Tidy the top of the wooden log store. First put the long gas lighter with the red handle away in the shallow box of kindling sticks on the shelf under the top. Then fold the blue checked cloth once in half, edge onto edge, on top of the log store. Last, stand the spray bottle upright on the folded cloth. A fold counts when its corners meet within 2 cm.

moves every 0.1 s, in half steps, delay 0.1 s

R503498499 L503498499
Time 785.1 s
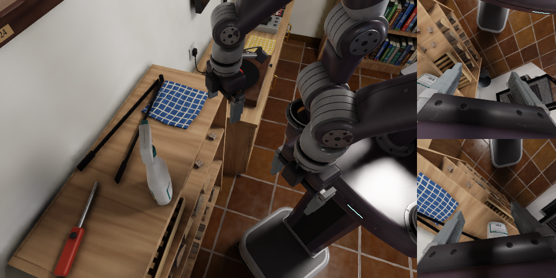C554 R504628366499600500554500416094e563535369 L540628306499600500553500415094e598537294

R498500499498504499500
R490504499498508499496
R478510497494518498500
R463516496491528497495
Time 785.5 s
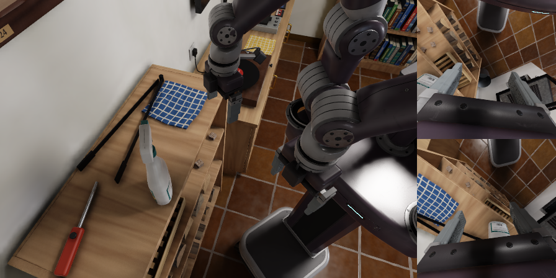C554 R503629365500600499550499414090e562535369 L540628306499600500553500415094e598537294

R449522495485540495500
R434528495482550492494
R423532495480556491500
R419534496479558493495
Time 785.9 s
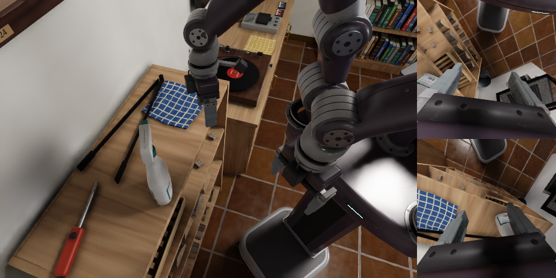C554 R491634365503599487522486403079e548537370 L540628306499600500553500415094e598537294

R420534494479560493500
R420532494479560493495
R420532494477558492500
R421532497477556492494
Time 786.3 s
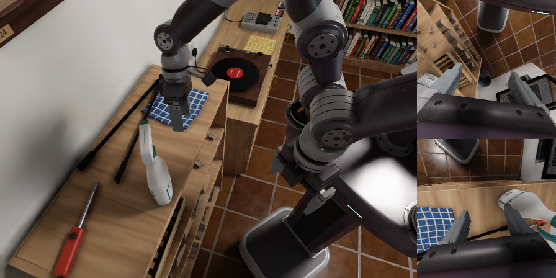C554 R473641364501596471479472406069e530544373 L540628306499600500553500415094e599537294

R421534497477556492500
R422532495477556492495
R423530491478556490500
R426530488478554490494
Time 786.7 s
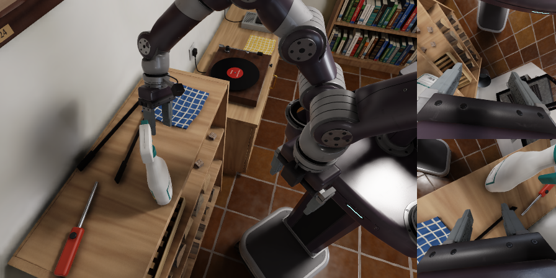C554 R456648363493590456443461428058e516554378 L540628306499600500553500415094e599537294

R428530482477554488500
R427526478477554488495
R428524469475552485500
R429522459476550483495
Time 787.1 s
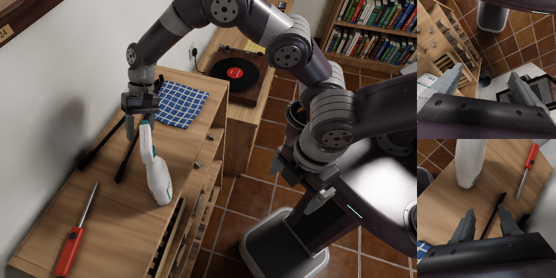C554 R441655359484583447417459461047e506564380 L540628306499600500553500415094e599537294

R431522449477548482500
R432520439475548481497
R436518432475546479500
R438518426475544479500
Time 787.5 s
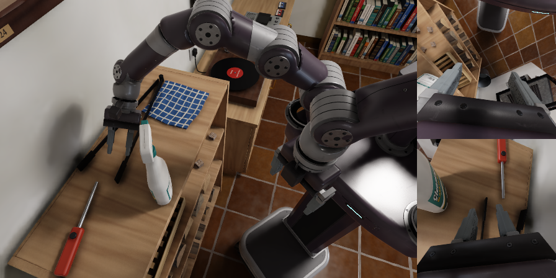C554 R426660349476576439405469499039e497576378 L540628306499600500553500415094e599537294

R443520424479540480500
R448524423480536483500
R456524430484530486500
R465522442487522489500
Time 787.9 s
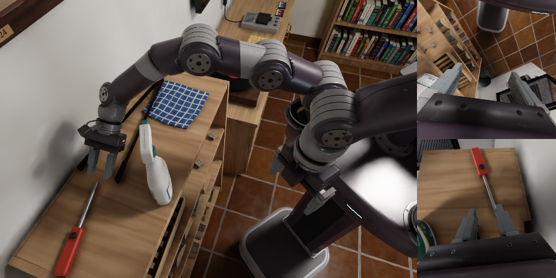C554 R414665333471571436405486527039e491588371 L540628306499600500553500415094e599536294

R479518457490514492500
R488512473494508498500
R494504485
R500500494500502500500
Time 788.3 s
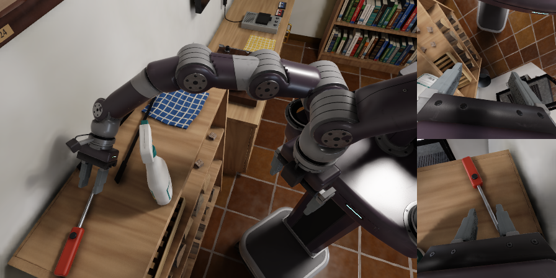C554 R409669326469569434407492536039e489597366 L540628306500600500553500415094e599536294

hold
hold
L503500499
hold
R504496499
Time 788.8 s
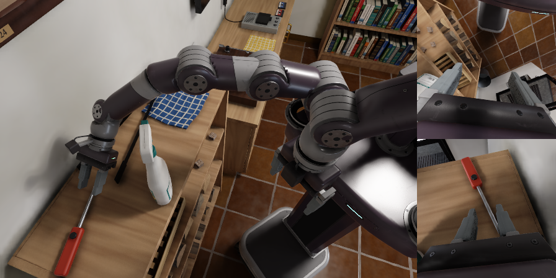C554 R409670325468569435407493537039e488598366 L540628306500600500553500415094e599537294

R507494498
hold
hold
hold
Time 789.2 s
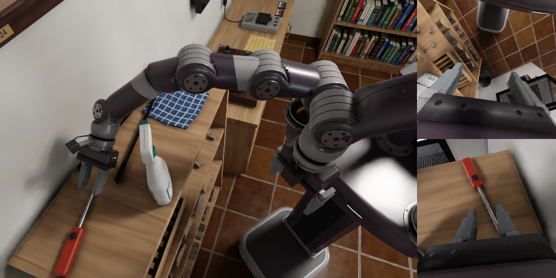C554 R409669325468569435407493537039e489597366 L540628306500600500553500415094e599537294

hold
R501500496499500502497
R496504492499500502496
R491510484499502502500
R486514478
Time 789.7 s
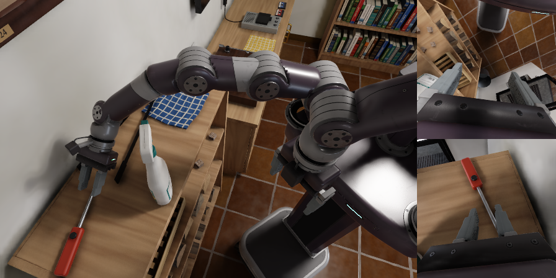C554 R408670324468568434408492537035e488598366 L540628306500600500553500415094e599537294

R488522479500502500500
R491524482
R494524487499502502497
R497522491
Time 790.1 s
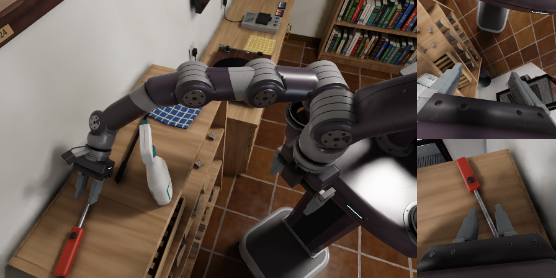C554 R405675320467568435408492538032e487606363 L540628306500600500553500415094e599537294

R500516494
R502508494
R503504497
hold
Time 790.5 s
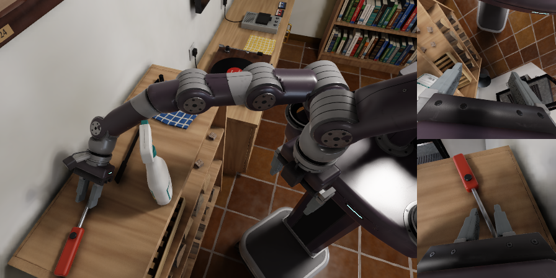C554 R404679319466568435408492539032e487611362 L540628306500600500553500415094e599537294

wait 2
R504498499
R504502499
R504506499
R504508499
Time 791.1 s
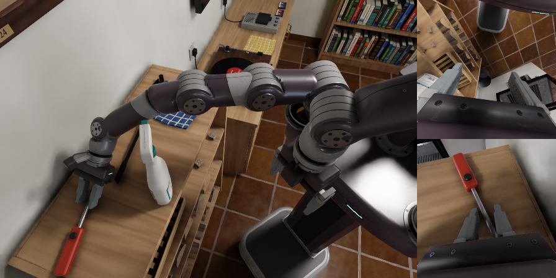C554 R404679319466568435408492539032e487611362 L540628306500600500553500415094e599537294

R504508499
R504506499
R504498499
hold
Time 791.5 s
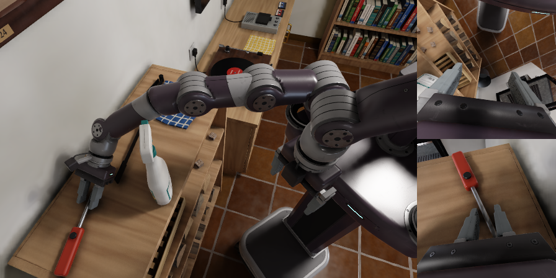C554 R404680319466568435408492539032e487613362 L540628306499600500553500415094e599537294

hold
hold
hold
hold
R503498499500500500483
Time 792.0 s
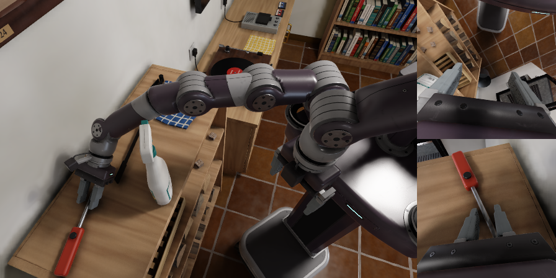C554 R404680319466568435408492539032e487612362 L540628306500600500553500415094e599537294

hold
hold
R503496499
R504496499500500500485
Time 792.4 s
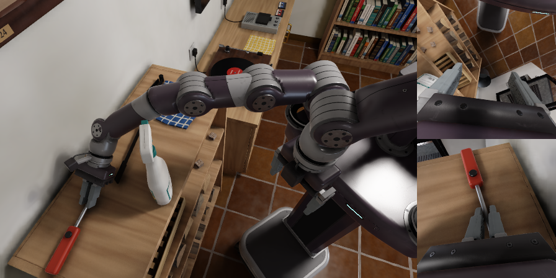C554 R404680319467568435408492539015e487613362 L540628306500600500553500415094e599537294

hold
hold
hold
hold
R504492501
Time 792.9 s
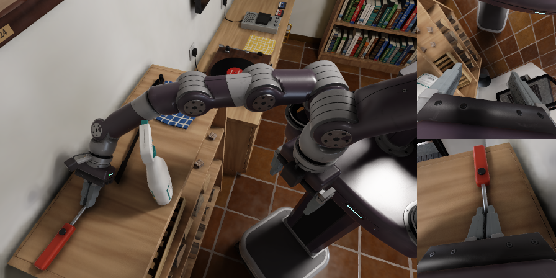C554 R404680319467568435408492539009e487612362 L540628306500600500553500415094e599537294

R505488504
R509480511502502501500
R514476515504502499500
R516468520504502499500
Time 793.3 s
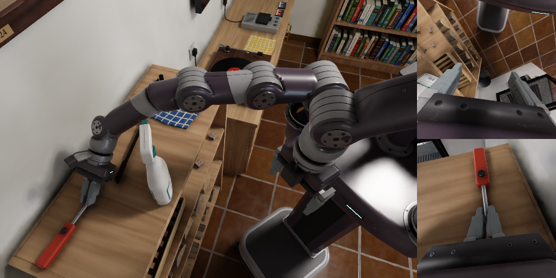C554 R405678321466569436408492539010e487609363 L540628306500600500553500415094e599537294

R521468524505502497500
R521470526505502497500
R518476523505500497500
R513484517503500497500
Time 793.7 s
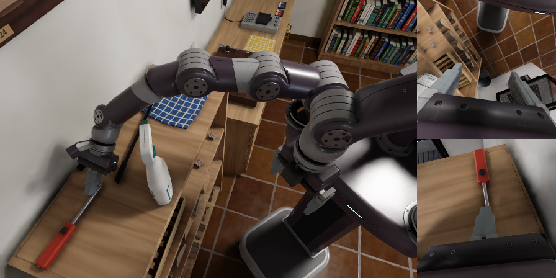C554 R408672326466571438409491541000e488598365 L540628306500600500553500415094e599537294

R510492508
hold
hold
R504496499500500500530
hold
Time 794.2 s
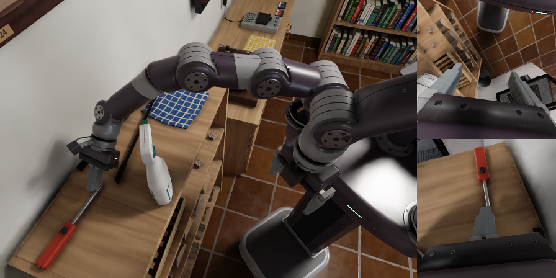C554 R409671327467572439409492541000e489595366 L540628306500600500553500415094e599537294

hold
R503498499
hold
hold
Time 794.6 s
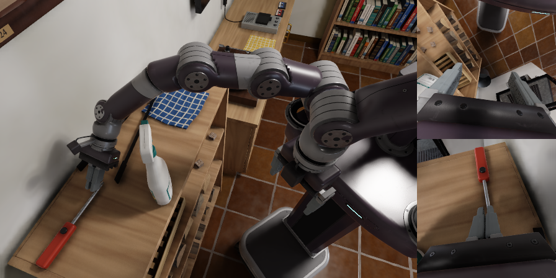C554 R409671327467572439409492541022e489595366 L540628306500600500553500415094e599537294

hold
R503500497
R500502494497500501500
R495508490497500503500
R491514484495498503500
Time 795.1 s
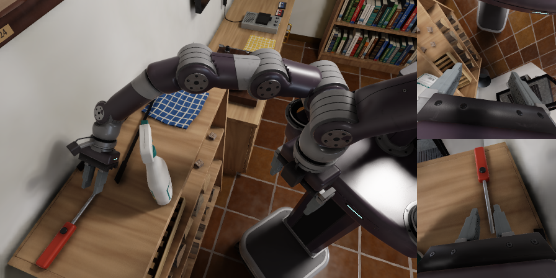C554 R409672327467572439409492541030e489596365 L540628306500600500553500415094e599537294

R487520481495498503500
R489522482495500503500
R494520485
R499520491
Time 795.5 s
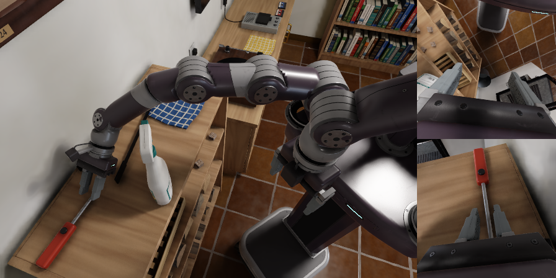C554 R406676323466569436409493540030e487604364 L540628306500600500553500415094e599537294

R501514496499500502500
R503512499
R503504499
hold
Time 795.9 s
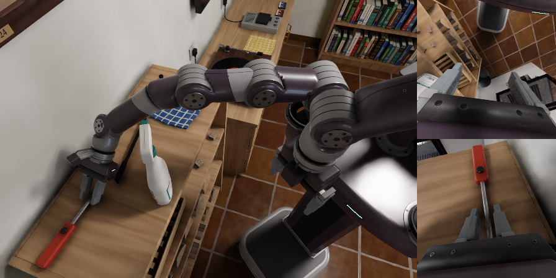C554 R405680322466568436409492540030e487609364 L540628306499600500553500415094e599537294

hold
R504496499500500500470
hold
hold
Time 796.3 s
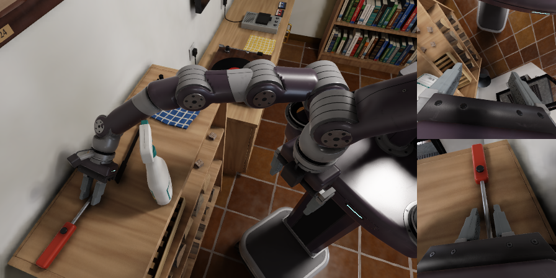C554 R405680322466568436409492540021e487609364 L540628306500600500553500415094e599537294

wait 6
R503498503
R504496506499500502500
R508496515
R511494525
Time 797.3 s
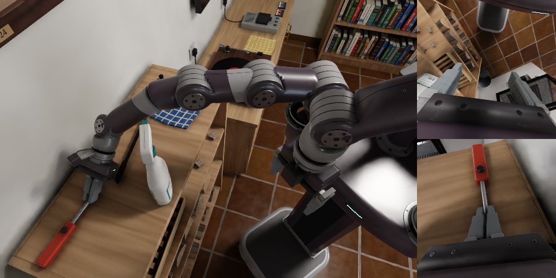C554 R406680323466568435409492540009e487609364 L540628306500600500553500415094e599537294

R514494534500498500500
R516494541500496500500
R516496547500496500500
R516496552500494500500
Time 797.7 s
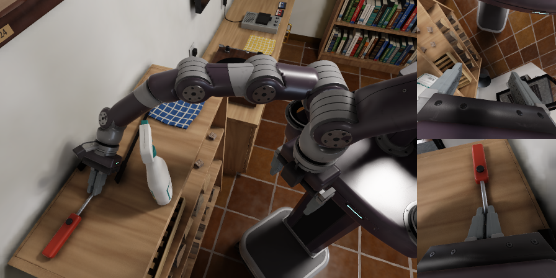C554 R407680330466568435408492539009e487606368 L540628306500600500553500415094e599537294

R518496553
R518496553498496499500
R517496550498496499500
R517498550500494500500
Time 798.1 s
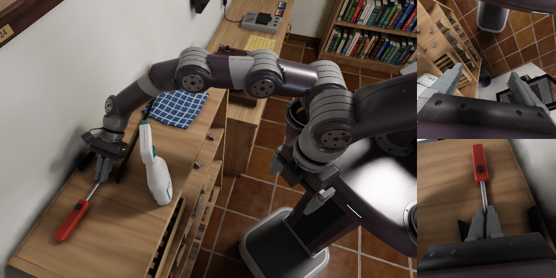C554 R410680341469568434407492536009e488604375 L540628306500600500553500415094e599537294

R516496546
R514496539499496502500
R512496527499498502500
R511498516
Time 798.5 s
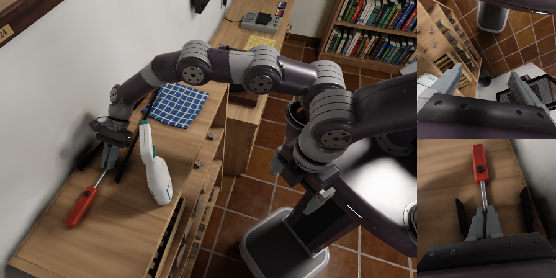C554 R413680350471568433406492533009e488604381 L540628306500600500553500415094e599537294

hold
hold
hold
hold
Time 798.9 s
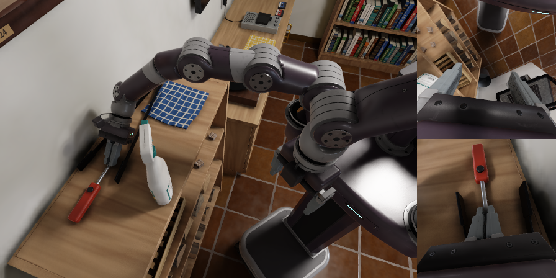C554 R414680353471568433406491533009e489603382 L540628306500600500553500415094e599537294

R504496501500500500513
hold
hold
hold
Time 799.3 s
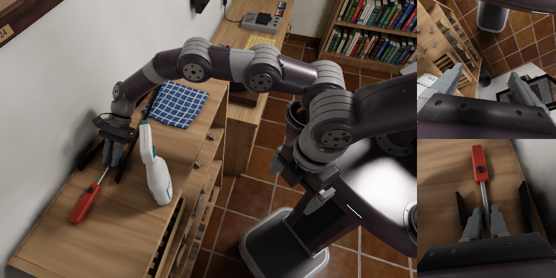C554 R414680353471568433406492532022e489603382 L540628306500600500553500415094e599537294

R503498497
R501494496
R502490494
R504490495
hold
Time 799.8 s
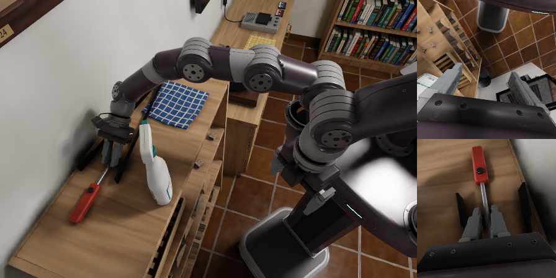C554 R414679352471568433406492532022e489603382 L540628306500600500553500415094e599537294

hold
hold
R501492496500504500500
R499484491500508500506
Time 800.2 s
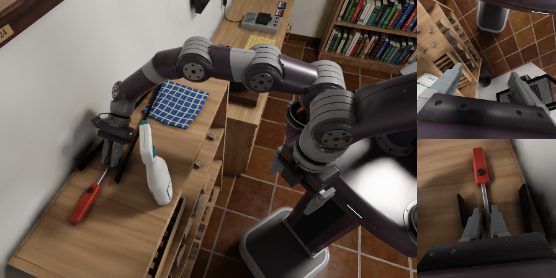C554 R414679352471568433406492533022e489602382 L540628306500600500553500415094e599537294

R496474482499510502500
R493470470497512501513
R488472454493508502500
R484480442491504503511
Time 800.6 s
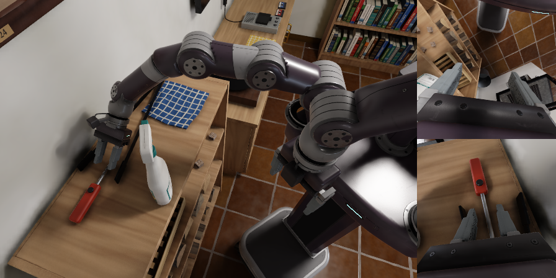C554 R412674347465567435409492540041e489597379 L540628306500600500553500415094e599537294

R481490439491500503500
R482498439492498504500
R486510447494496504500
R489518456
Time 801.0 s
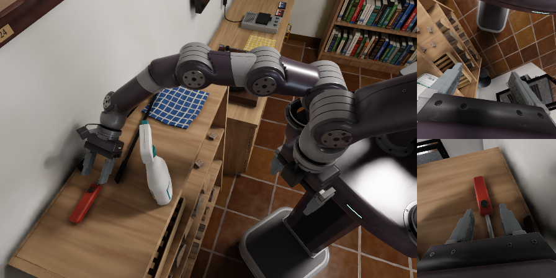C554 R407673335464562430409492540052e488601373 L540628306500600500553500415094e598537294

R493524466497500501500
R496524475
R499520485
R501510492
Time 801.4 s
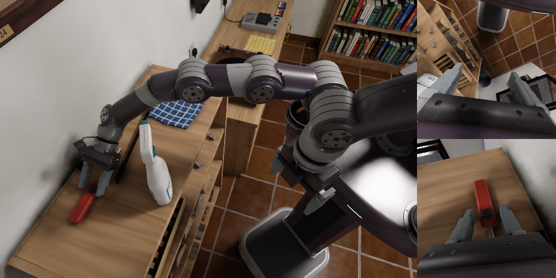C554 R405678328465561429408492539052e487609370 L540628306500600500553500415094e599537294

hold
hold
R504498501
hold
hold
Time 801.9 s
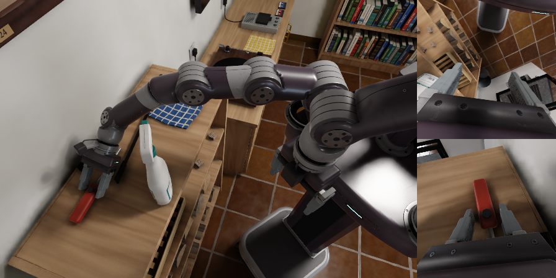C554 R405679328464561429409492540052e487611369 L540628306500600500553500415094e599537294

hold
R503498499500500500488
R504500499500500500473
R504500499
hold
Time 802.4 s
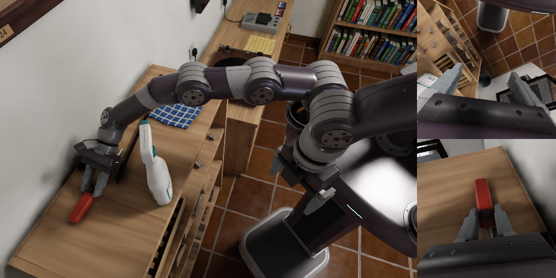C554 R405679328464561429409492540033e487611369 L540628306500600500553500415094e599537294

hold
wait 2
R506496500
R508488503503500499500
R512476508
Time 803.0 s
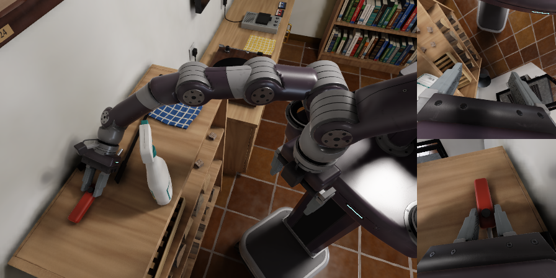C554 R405679328464561429409492540033e487611369 L540628306500600500553500415094e598537294

R518466515504502499500
R525464521504502499500
R527468522507502498500
R523478518
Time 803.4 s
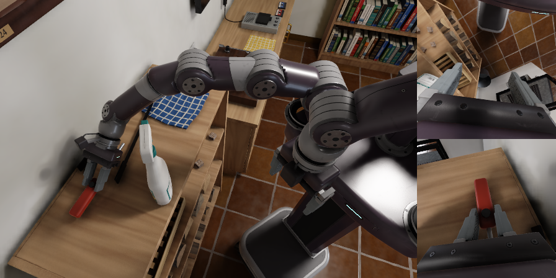C554 R408674331463563432409491541033e488601370 L540628306500600500553500415094e599537294

R515484511504502499500
R509492505
hold
hold
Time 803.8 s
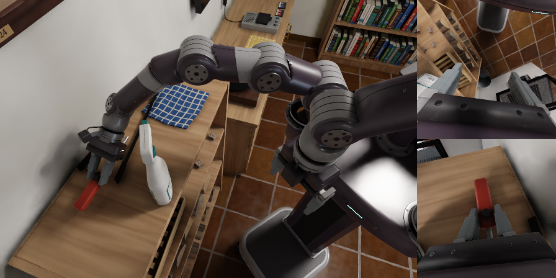C554 R411671334463566434410491542033e490594371 L540628306500600500553500415094e598537294

hold
R512492508501500498500
R523486520503500497500
R540476537508500496500
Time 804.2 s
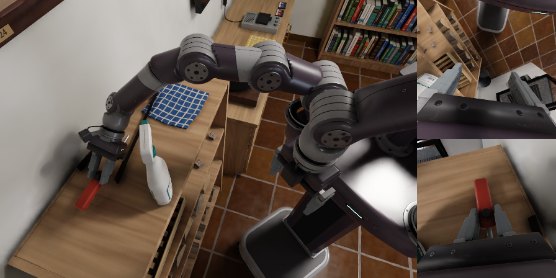C554 R412671335464566435410492542033e490594371 L540628306500600500553500415094e599537294

R556470553512502496500
R573466565515502492500
R585464573518502489500
R591466573520502490500
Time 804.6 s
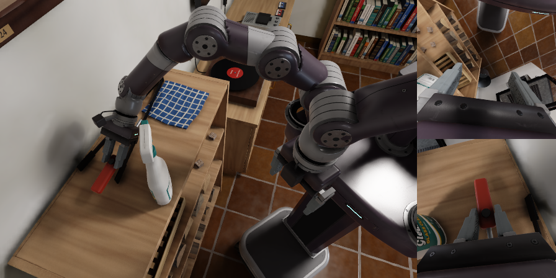C554 R423665347465573441410491543033e495580375 L540628306500600500553500415094e599537294

R592470571520502490500
R594474565520502490500
R597476558520500490500
R597476550520500492500
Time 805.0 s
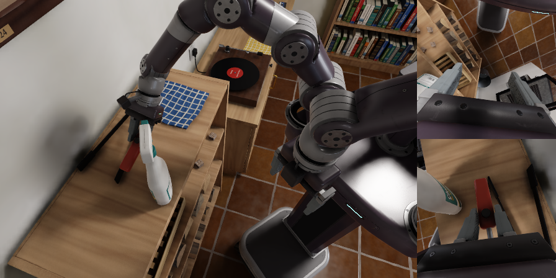C554 R442660361468582453411490543033e507564380 L540628306500600500553500415094e598537294

R600478542520500492500
R604478531518500491500
R606476519517500493500
R606474500516500495500
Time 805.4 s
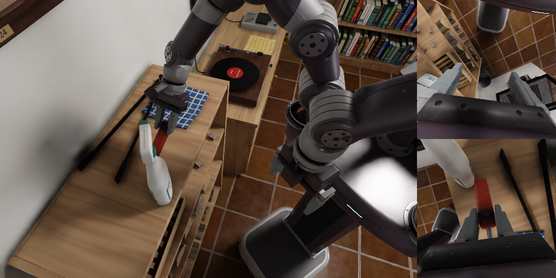C554 R462656369472589464410489543033e520552380 L540628306500600500553500415094e598537294

R604472484516500497500
R597472463513500500500
R587470447509498503500
R575470434506498506500
